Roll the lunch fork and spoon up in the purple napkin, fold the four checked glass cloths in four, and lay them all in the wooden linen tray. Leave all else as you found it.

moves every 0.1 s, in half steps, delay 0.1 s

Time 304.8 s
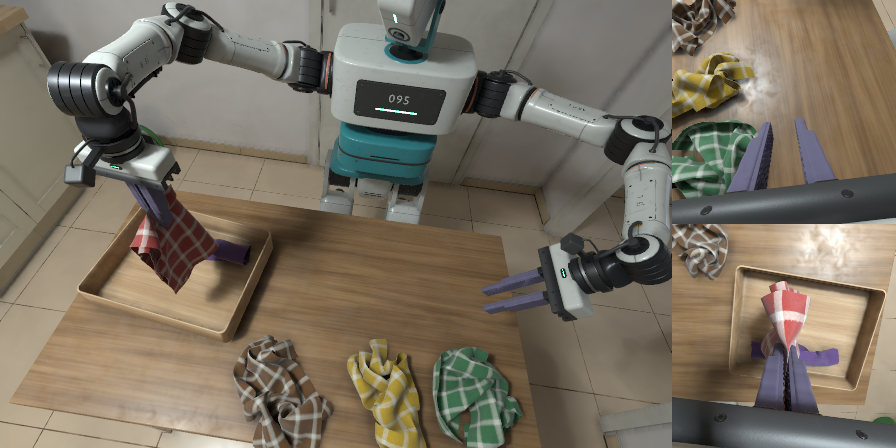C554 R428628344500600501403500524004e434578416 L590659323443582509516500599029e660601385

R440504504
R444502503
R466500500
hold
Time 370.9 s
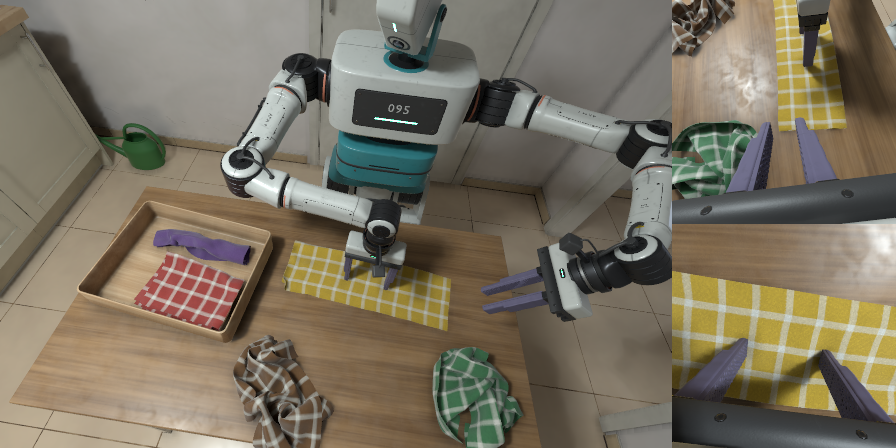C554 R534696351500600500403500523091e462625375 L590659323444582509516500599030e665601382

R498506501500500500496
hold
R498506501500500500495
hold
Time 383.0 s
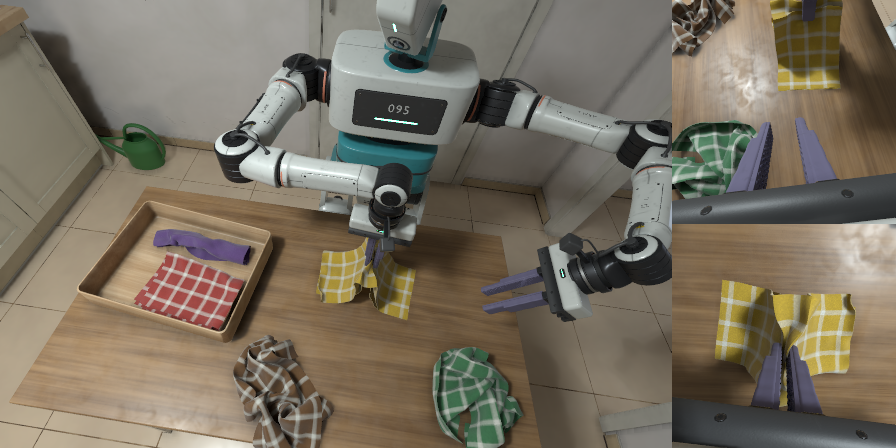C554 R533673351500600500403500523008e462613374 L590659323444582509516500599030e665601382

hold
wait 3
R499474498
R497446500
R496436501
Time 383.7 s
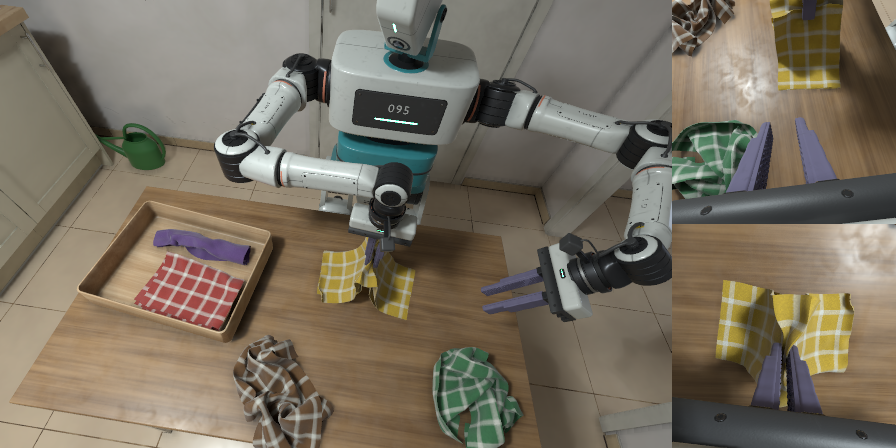C554 R533668351500600500403500523008e463610374 L590659323444582509516500599030e665601382

R494440500e501452504
R492440499501500502500e501442507
R489440499e499450508
R483444499e489452515
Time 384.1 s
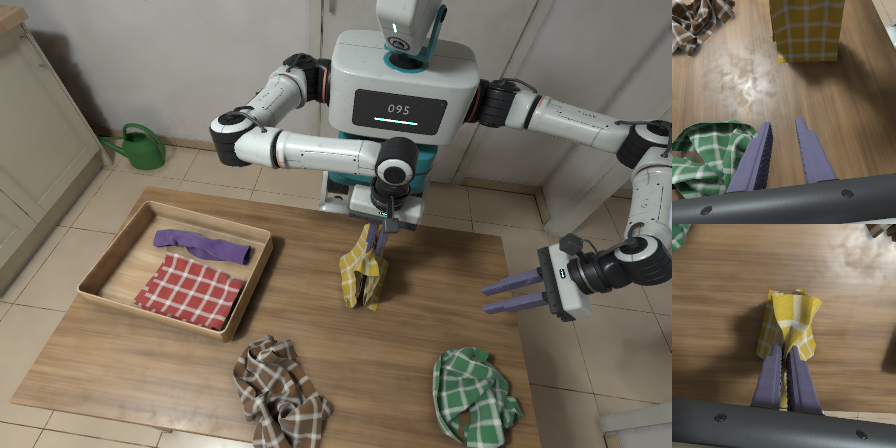C554 R532656351500600500403500523008e462602375 L590659323443582509516500599030e665601382

R477448498e486452517
R472450498e484458519
R468452496e480458522
R462456496e475464524
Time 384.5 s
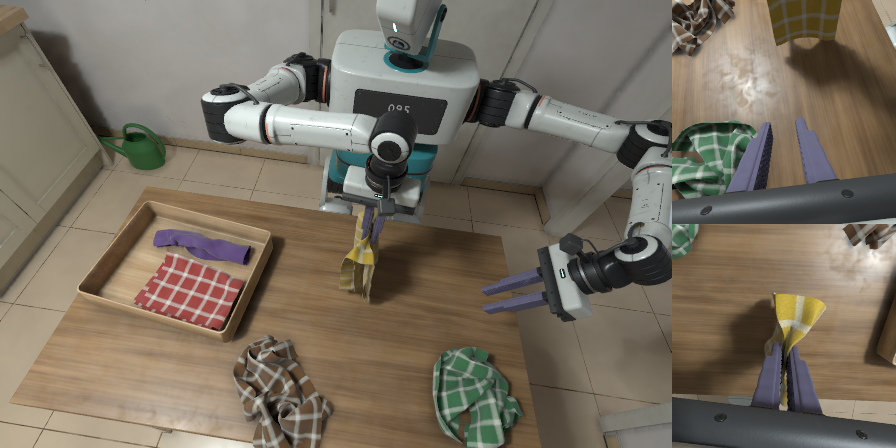C554 R526643350500600500403500523008e458590380 L590659323443582509516500599030e665601382

R458460497e474476522
R452466496e472474526
R449470493e471474527
R448474494e468486524
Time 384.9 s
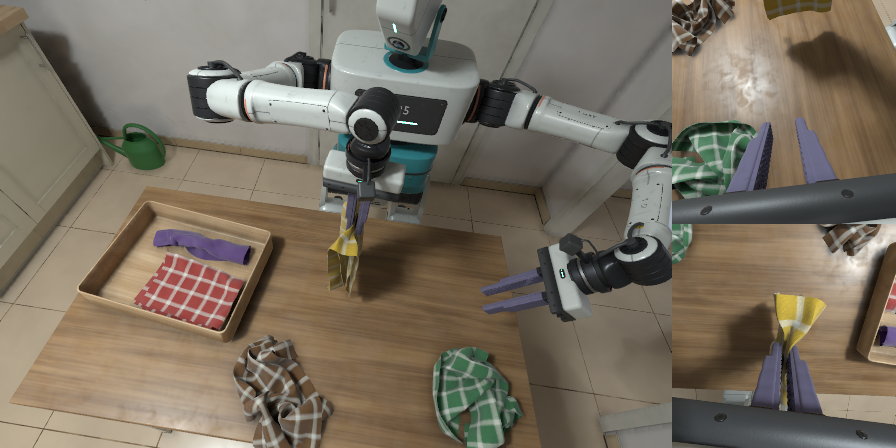C554 R517635349500600500403500523008e452584385 L590659323443582509516500599030e665601382

R445482494e468486527
R442488494e469484532
R439492494e466494529
R439494494501502502500
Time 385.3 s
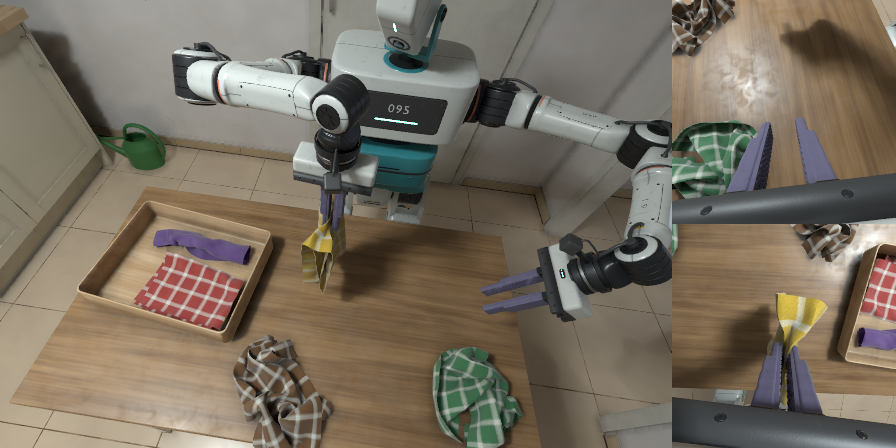C554 R504631348500600500403500523008e445582392 L590659323443582509516500599030e665601382

R438496492
R438496492
R437496493
R437498493e472494532
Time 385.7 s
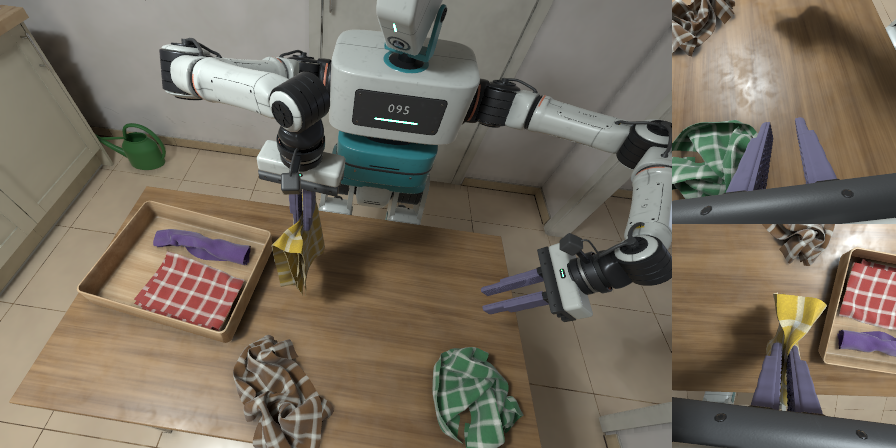C554 R490630346500600501403500524008e438584396 L590659323443582509516500599030e665601382

R438498495e476488534
R439496494
R438496492498502501500
R437498493
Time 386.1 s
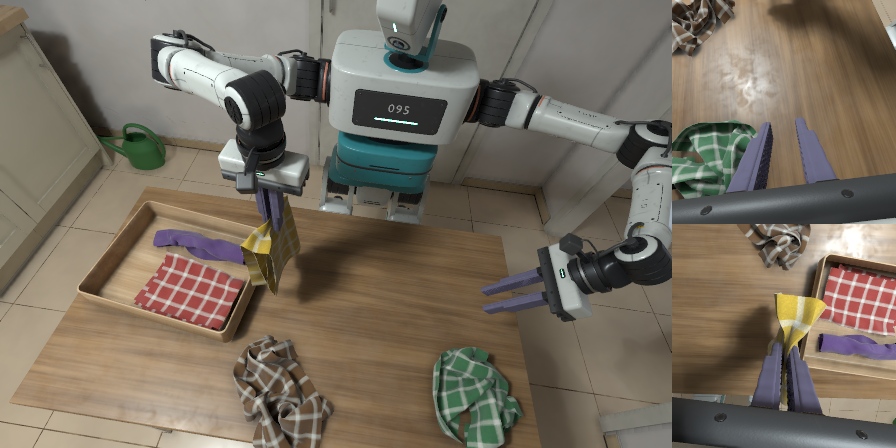C554 R476629345500600501403500524008e432584402 L590659323443582509516500599030e665601382

R438498495
R439498497
R438500498e485498523
R436500499501500502500e488490526
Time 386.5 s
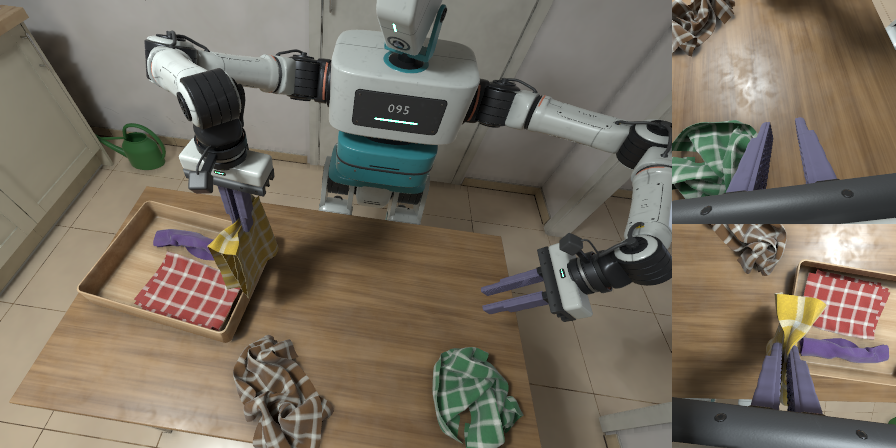C554 R463629343500600500403500525008e428585407 L590659323443582509516500599030e665601382

R438498501500500503500
R438502501501500504500
R436504502
R437502503501500504500
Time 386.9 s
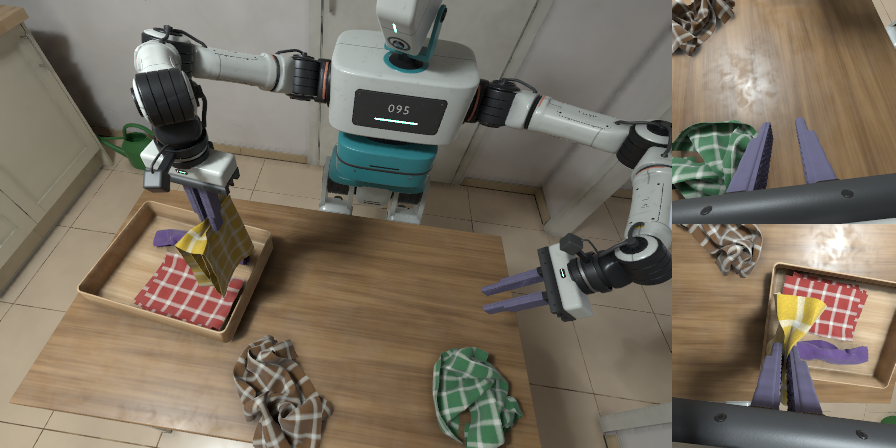C554 R449629343498600501403498525008e425586410 L590659323443582509516500599030e665601382

R439502505
R437502503500500503500
R436504505501500504500
R437504503
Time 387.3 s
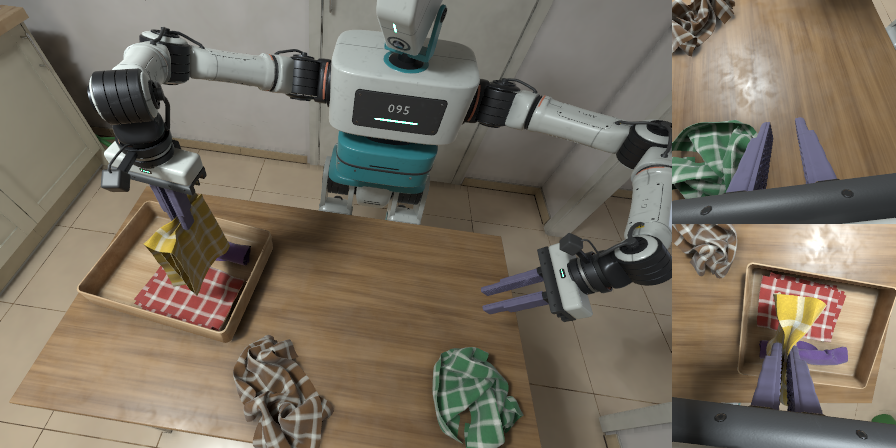C554 R434630344497600501403496525008e423588413 L590659323443582509516500599030e665601382

R437502503500502503500
R437502503500500503500
R437504506501500504500
R438506508501500504500e497498508
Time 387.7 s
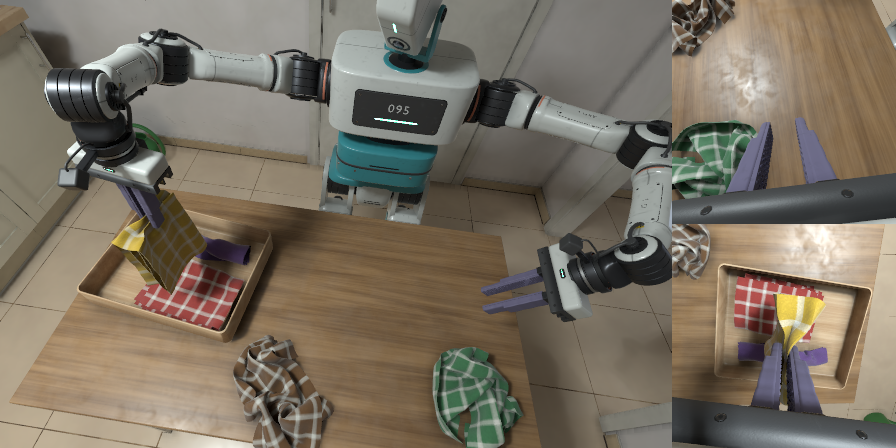C554 R421631345495600502403495525008e422589415 L590659323443582509516500599030e665601382

R438508508501500504500
R438508508500500506500
R438510511501500507500
R438510513502500509500
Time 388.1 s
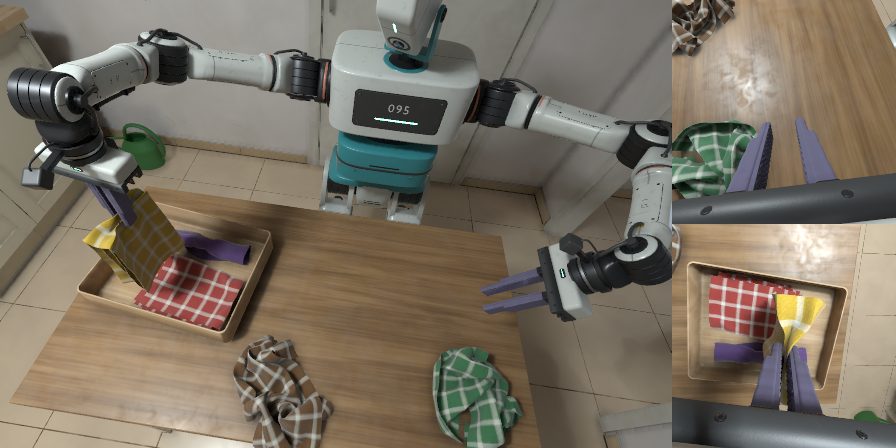C554 R407633347492600502404492525008e421590416 L590659323443582509516500599030e665601382

R439512515502500509500
R439514515502500509500
R444514514502500509500
R465508509
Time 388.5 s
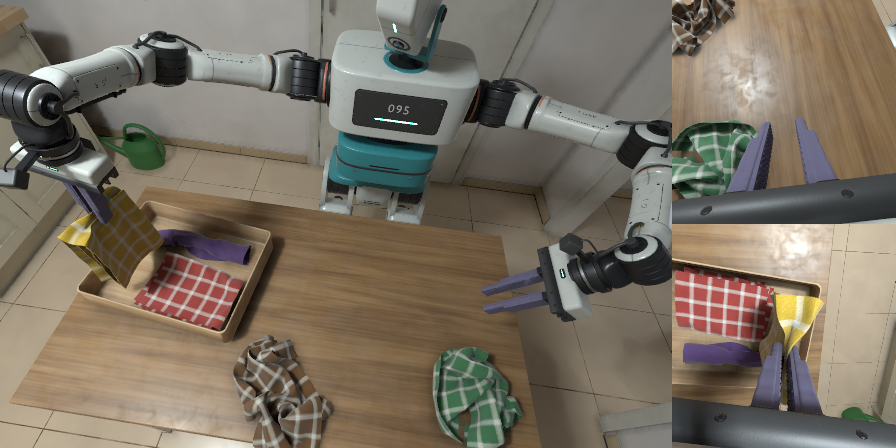C554 R393636350486599504404486525008e420591417 L590659323443582509516500599030e665601382

R490502503500500503497
R500498500
hold
hold
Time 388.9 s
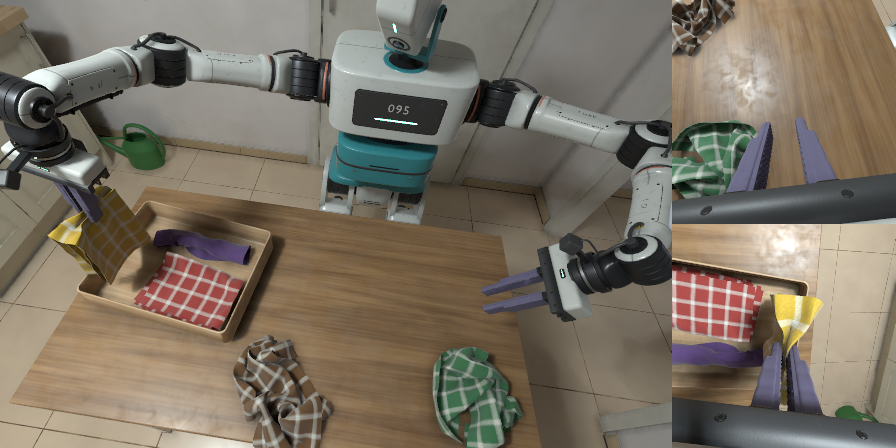C554 R390636351484599504404484525008e420592417 L590659323443582509516500599030e665601382

hold
hold
hold
hold
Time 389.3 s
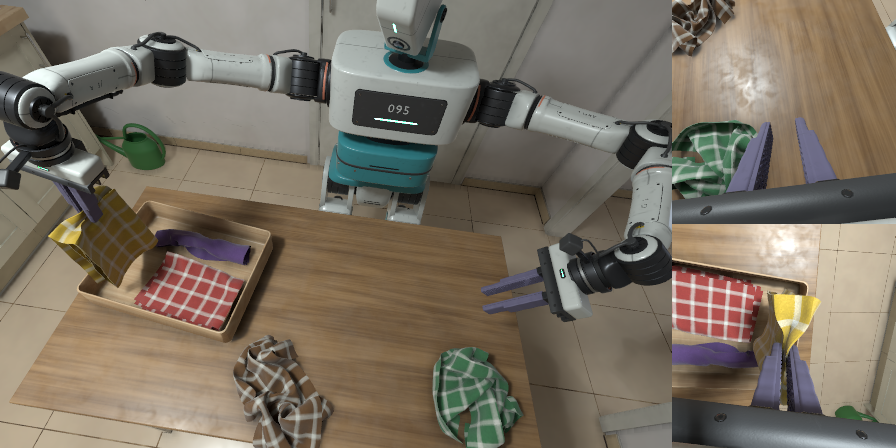C554 R390636351484599504404484525008e420592417 L590659323444582509516500599030e665601382

hold
hold
hold
hold
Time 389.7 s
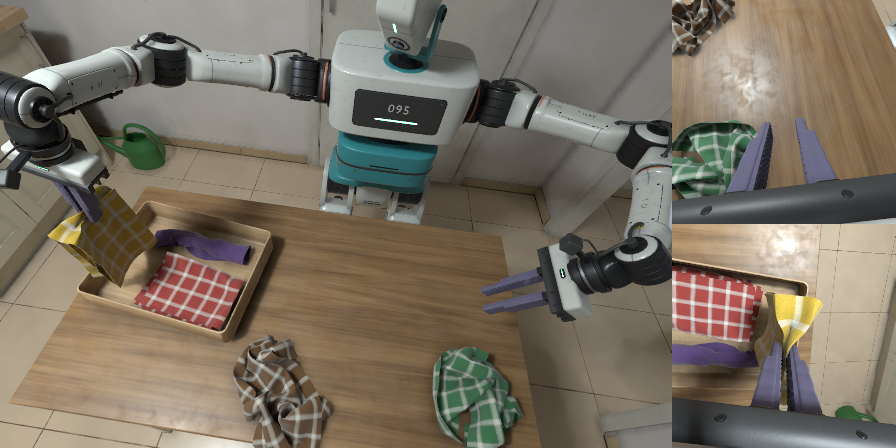C554 R390636351484599504404484525008e420592417 L590659323444582509516500599030e665601382

hold
hold
hold
hold
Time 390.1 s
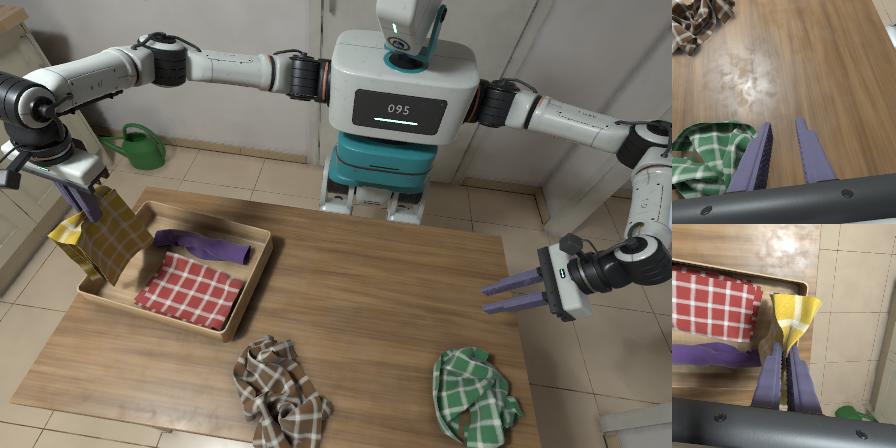C554 R390636351484599504404484525008e420592417 L590659323444582509516500599030e665601382

hold
hold
hold
hold
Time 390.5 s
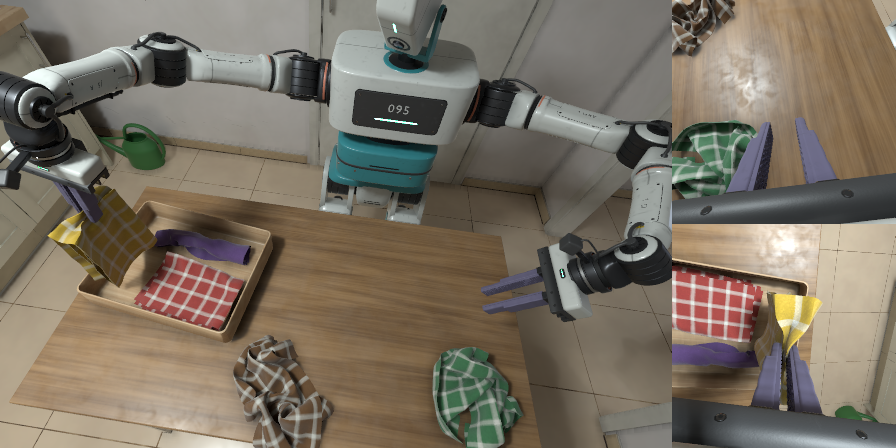C554 R390636351484599504404484525008e420592417 L590659323444582509516500599030e665601382

hold
hold
hold
hold
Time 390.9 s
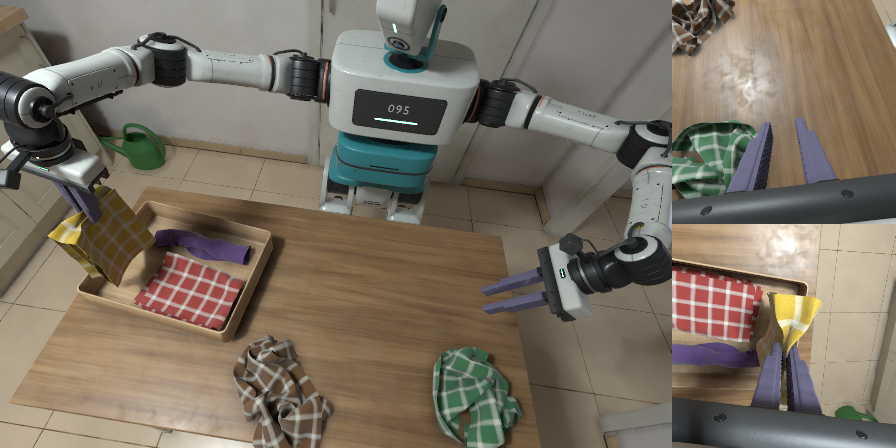C554 R390636351484599504404484525008e420592417 L590659323444582509516500599030e665601382

hold
hold
hold
hold
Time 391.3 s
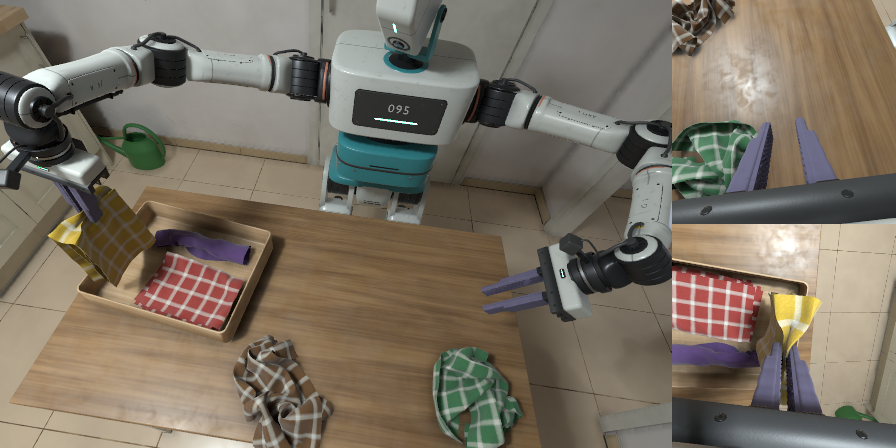C554 R390636351484599504404484525008e420592417 L590659323444582509516500599030e665601382

hold
hold
hold
hold
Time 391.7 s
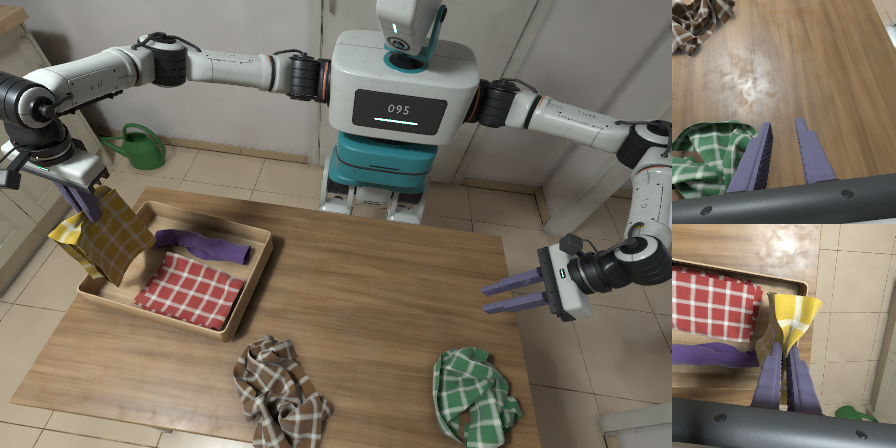C554 R390636351484599504404484525008e420592417 L590659323444582509516500599030e665601382

hold
hold
R491514502
R481526503500500503500
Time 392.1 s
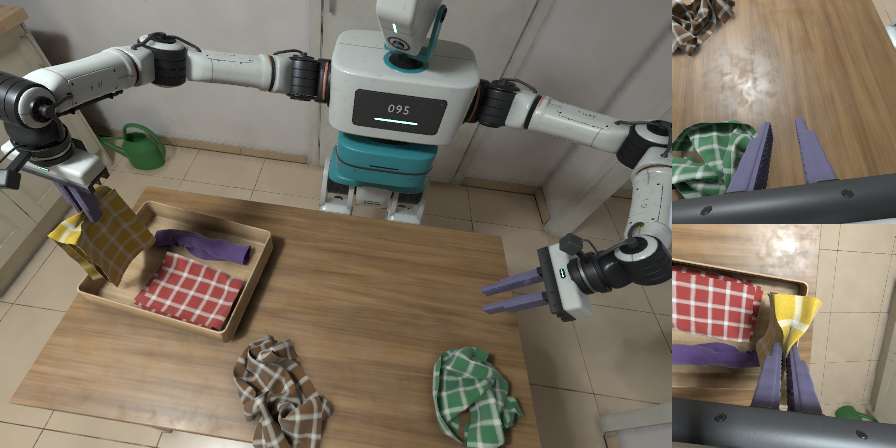C554 R390636351484599504404484525008e419592418 L590659323443582509516500599030e665601382

R477530504501500504500
R480528504501500504500
R484530503501500504500
R487530503502500506500
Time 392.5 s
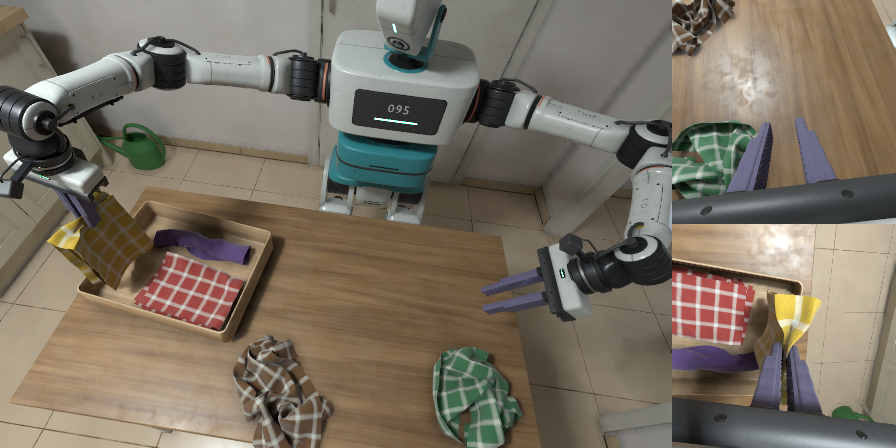C554 R386643352482598505405481524008e418595419 L590659323443582509516500599030e665601382

R494528500501500507500
R504528499500500506500
R512526498501500504500
R517524496502500506500
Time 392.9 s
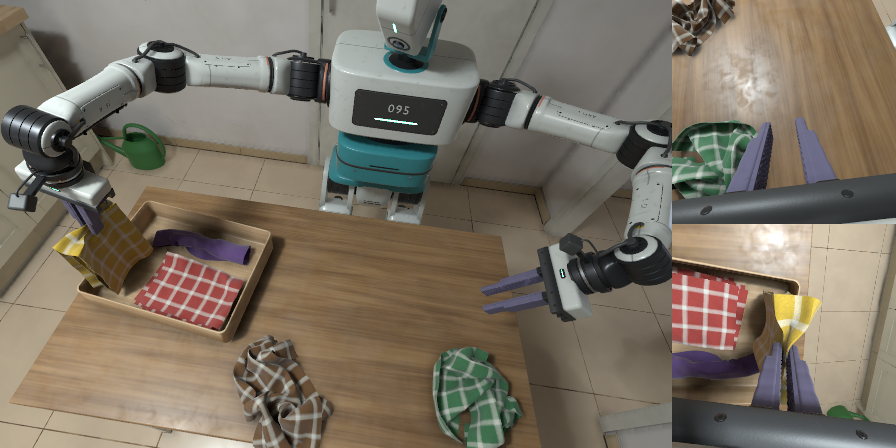C554 R385650352478597506406477524008e417597420 L590659323443582509516500599030e665601382

R523522493502500506500
R523522493501500507500
R526520494501500507500
R528516492502500506500e503496495
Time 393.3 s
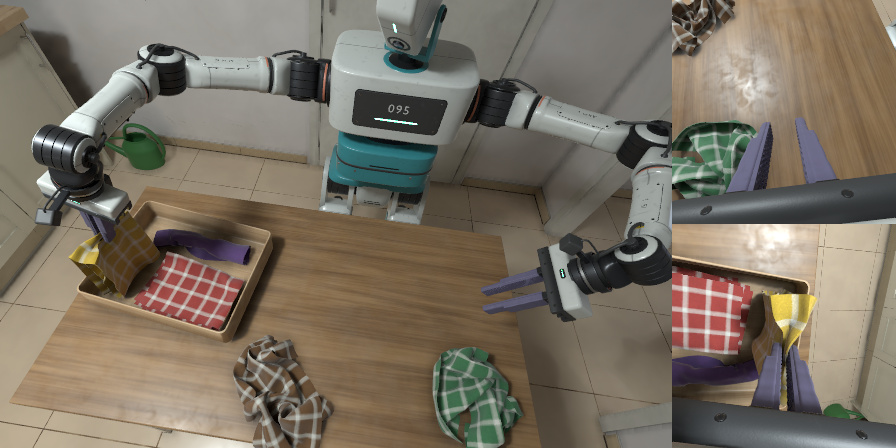C554 R390655351472596507407472524008e417599420 L590659323444582509516500599030e665601382

R529514491502500506500e505492490
R528516492501500507500
R529518494502500509500
R528518492504500507500
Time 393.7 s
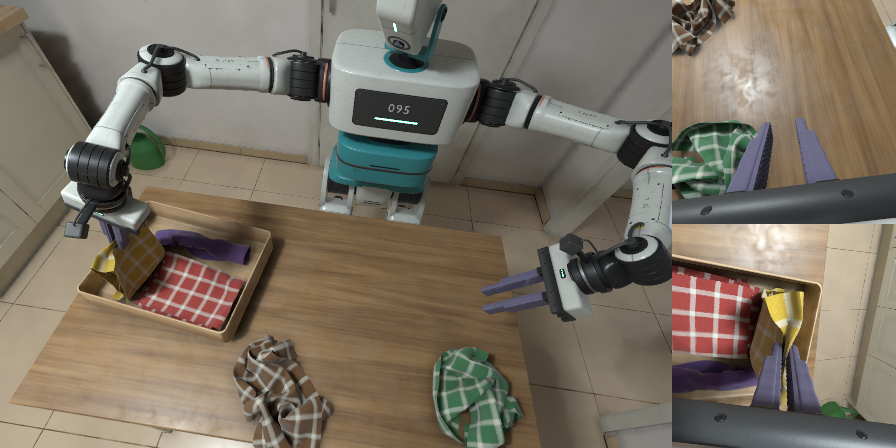C554 R396658349467594508409466524008e417598418 L590659323444582509516500599030e665601382

R528518492502500506500
R526520494501500507500
R523520493502500509500
R525520492502500509500
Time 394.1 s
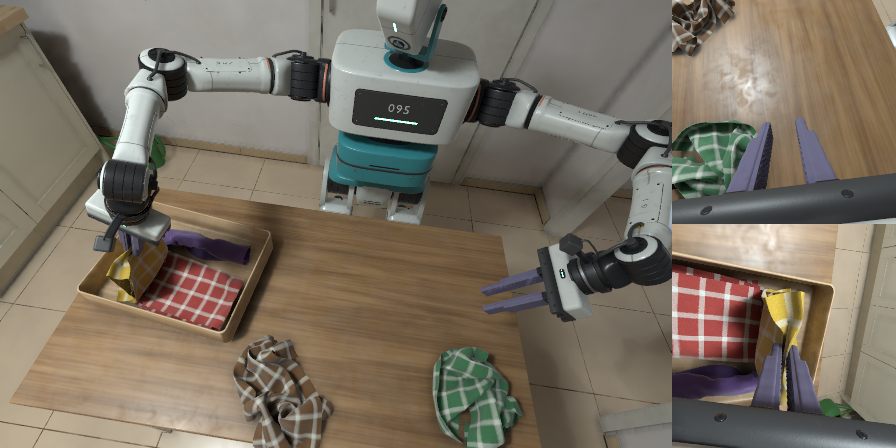C554 R402662347462592510411461523007e419598414 L590659323444582509516500599030e665601382

R526522494502500509500 L500500500
R526522494502500509500
R523520493502500509500
R525520495502500509500
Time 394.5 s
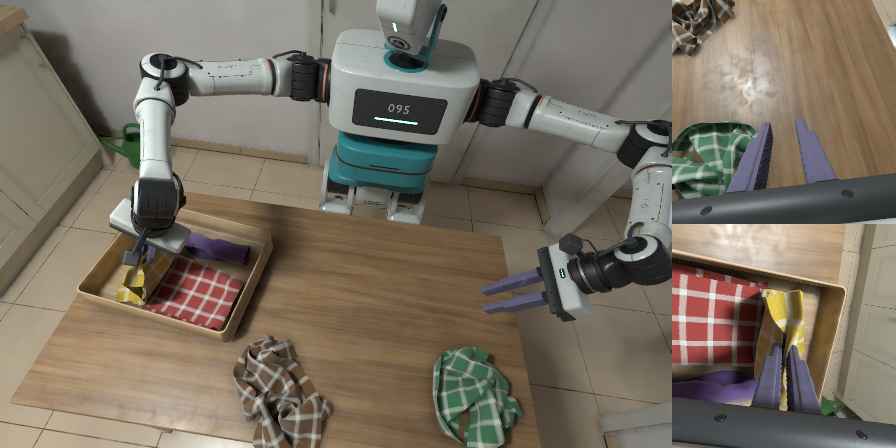C554 R408667346456589512414454522007e421599410 L590659323444582509516500599030e665601382

R526520494502500509500
R526522494502500509500
R525522492502500509500
R523520493501500507500
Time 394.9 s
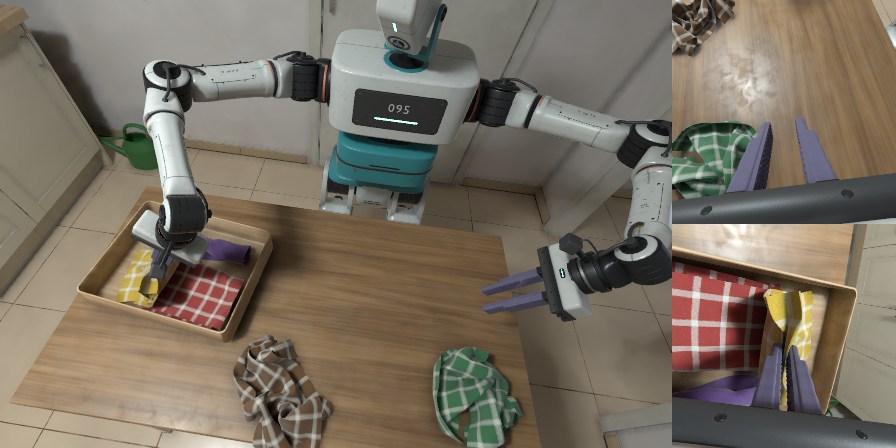C554 R414672345450585513417448521007e424600405 L590659323444582509516500599030e665601382

R525522495502500506500
R525522495504500507500
R523522493502500509500
R523522493502500509500
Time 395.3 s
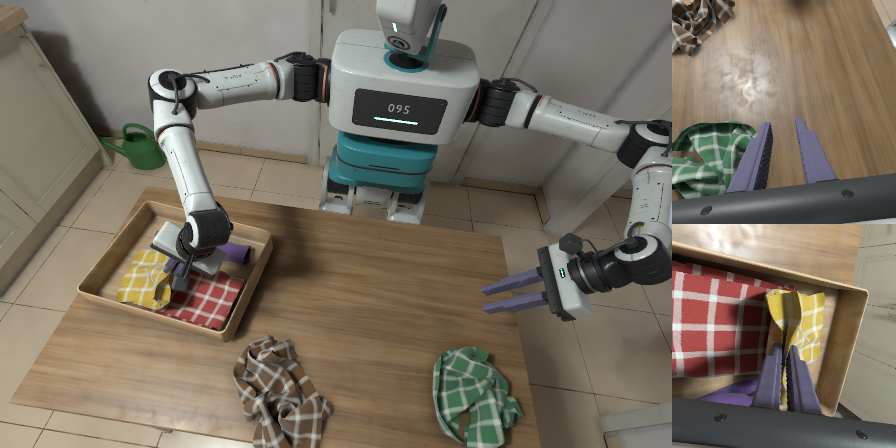C554 R419677343445582515420443520007e428602399 L590659323444582509516500599030e665601382

R525522492502500509500
R525522492502500509500
R525522495502500509500e526502472
R525522495502500509500e528506471
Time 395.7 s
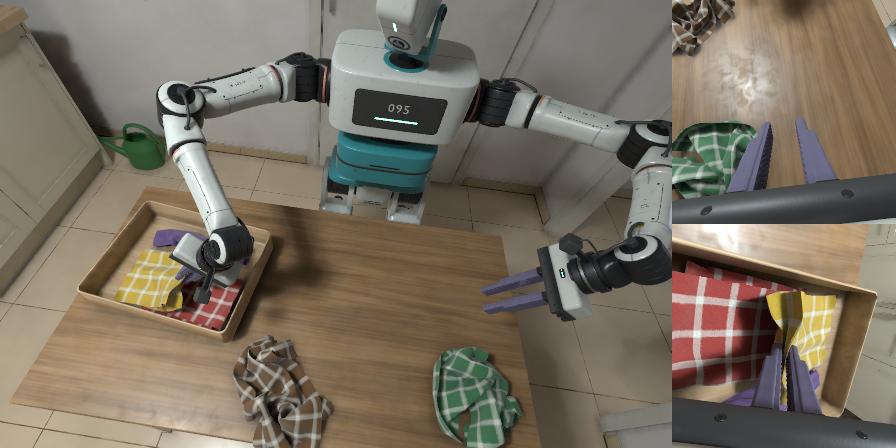C554 R424682342440578516424438519007e433604393 L590659323444582509516500599030e665601382

R523520493502500512500
R522522495502500512500
R522522495502500512500
R520520493503500510500
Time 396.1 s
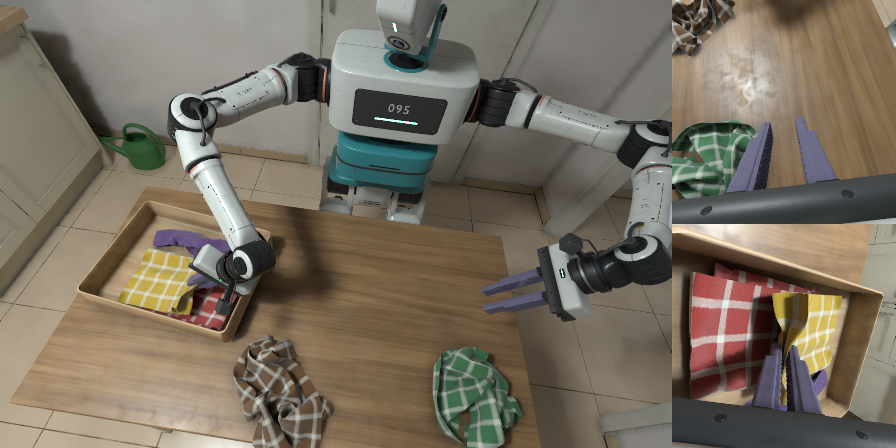C554 R429686341434573517429432519007e438606388 L590659323444582509516500599030e665601382

R512514495504498507500
hold
hold
hold
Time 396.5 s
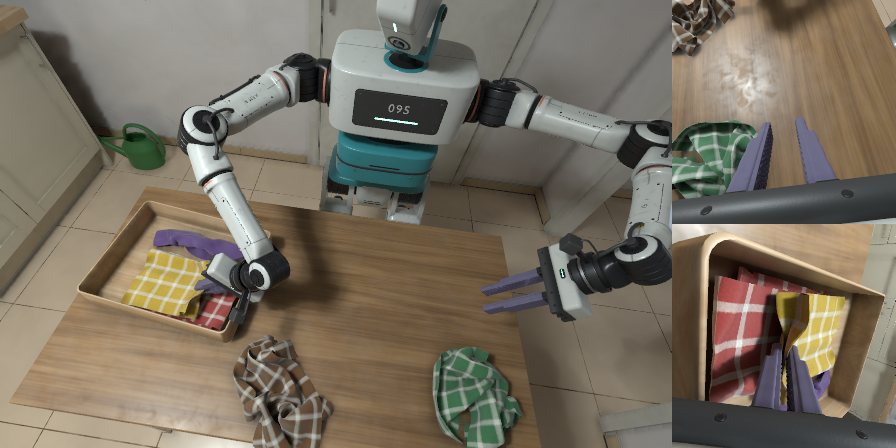C554 R432689340430569518433428517007e443609384 L590659323444582509516500599030e665601382

hold
R500500500500500500513
hold
hold
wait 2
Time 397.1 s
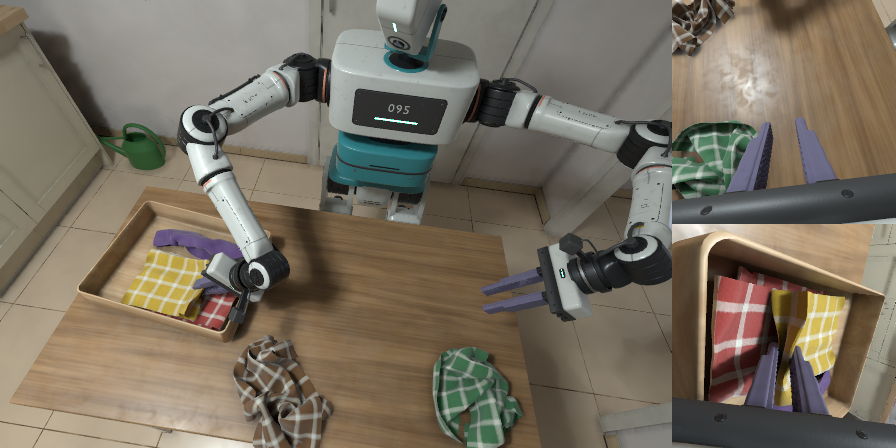C554 R432689340430569518433428517020e442609384 L590659323444582509516500599030e665601382

hold
R503498500
R512490498
R520480493
R525474492
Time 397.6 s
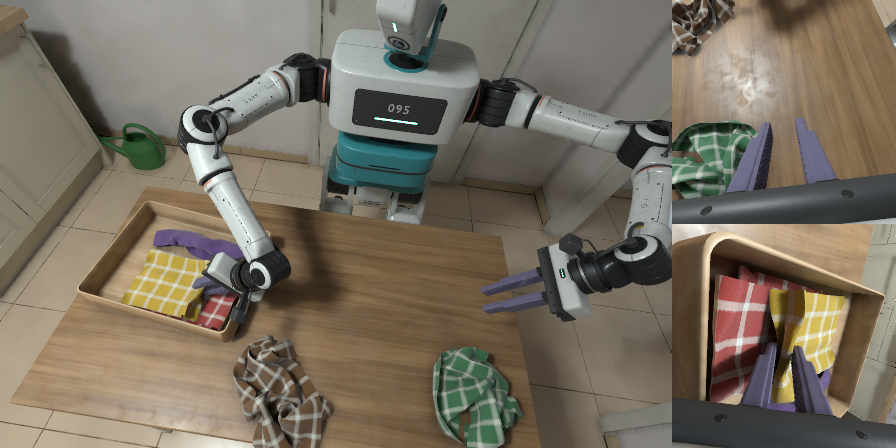C554 R433688340430569518433428517020e444608384 L590659323444582509516500599030e665601382

R526474494
R526474494
R526474494
R517484496
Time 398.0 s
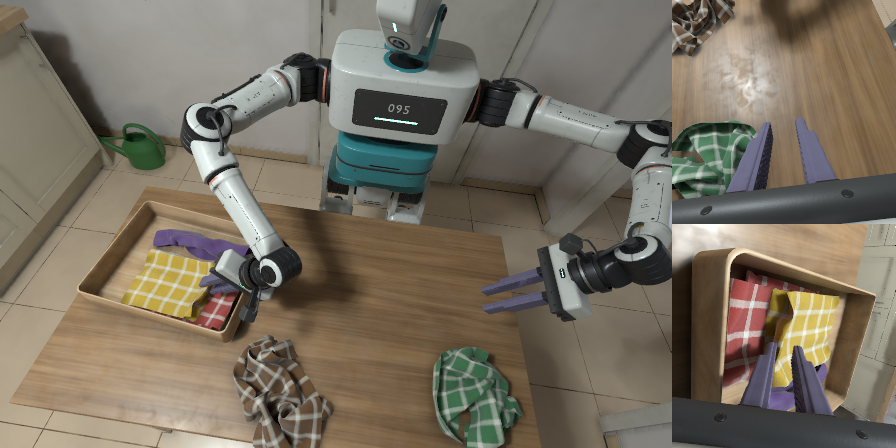C554 R439682338430569518433428517020e446605382 L590659323444582509516500599030e665601382

hold
R500500500
hold
R502496499499500498503 L497500503501500502500
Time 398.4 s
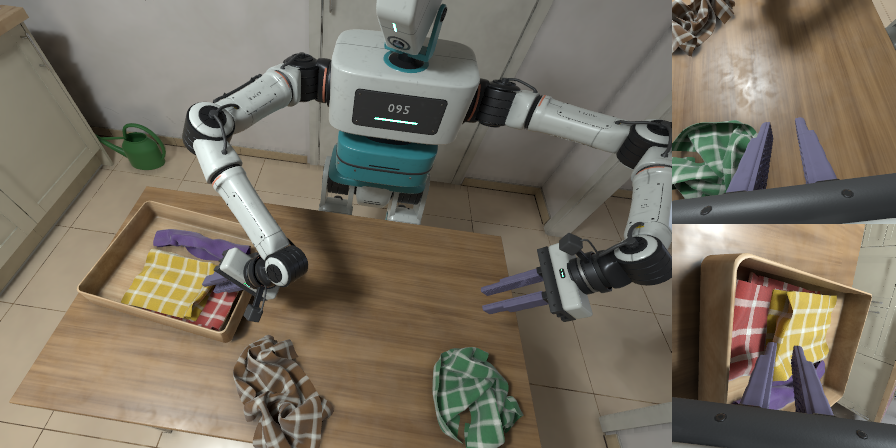C554 R441680338430569518433428517020e447605382 L590659323444582509516500599030e665601382

R519482492501494492500 L485498513503500510500
R537466485501488483504 L473496523503500519503
R546460480500484482500 L468496527504500523500
R547466478500484479507 L465496530504500523505
